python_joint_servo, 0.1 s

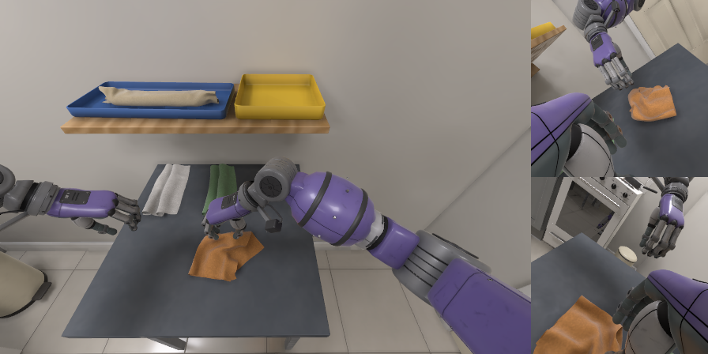R joints 71 18 -61 98 66 -67 -27, 427 98 102, 1 7 -100, 3 100 8, 33, tips 15 23 124, 21 71 125, 4 71 125, -13 72 122. L joints 35 71 -15 94 114 -69 -78, 428 341 132, 10 -13 -99, -25 96 -15, 34, tips 15 -22 124, 21 -71 126, 4 -71 125, -13 -72 121. Torso joints 435. Base. Head 0 45. Camera 166 0 561, 71 0 -70, 0 -100 0
right.servo_j([1.242, 0.317, -1.065, 1.712, 1.158, -1.164, -0.464])
right.gripper.move(0.033)
right.move_thumb(0.015, 0.023, 0.124)
right.move_index(0.021, 0.071, 0.125)
right.move_middle(0.004, 0.071, 0.125)
right.move_ring(-0.013, 0.072, 0.122)
left.servo_j([0.607, 1.237, -0.254, 1.637, 1.995, -1.196, -1.363])
left.gripper.move(0.034)
left.move_thumb(0.015, -0.022, 0.124)
left.move_index(0.021, -0.071, 0.126)
left.move_middle(0.004, -0.071, 0.125)
left.move_ring(-0.013, -0.072, 0.121)
torso.move(0.435)
base.move(0.000, 0.000, 0.000)
head.move(-0.001, 0.780)

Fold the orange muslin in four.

right.servo_j([1.202, 0.453, -1.003, 1.801, 1.252, -1.144, -0.561])
right.gripper.move(0.034)
right.move_ring(-0.013, 0.071, 0.122)
left.servo_j([0.607, 1.238, -0.255, 1.637, 1.994, -1.197, -1.362])
left.gripper.move(0.033)
left.move_thumb(0.015, -0.023, 0.124)
